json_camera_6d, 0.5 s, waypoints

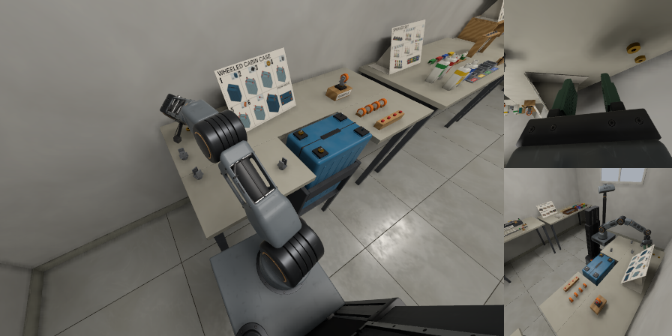R -249 -201 823, 17 8 98, -96 -22 18, 42. Base. Head -27 52. Camera 609, 0 -62 -79
{"arm": {"position": [-0.249, -0.201, 0.823], "rotation": [-0.232, 0.972, -0.038, -0.959, -0.222, 0.178], "gripper": 0.042}, "base": [0.000, 0.000, 0.000], "head": [-0.479, 0.908]}

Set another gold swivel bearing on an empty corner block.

{"arm": {"position": [-0.322, -0.231, 0.882], "rotation": [0.208, 0.970, 0.124, -0.956, 0.228, -0.182], "gripper": 0.042}, "base": [0.000, 0.000, 0.000], "head": [-0.478, 0.908]}
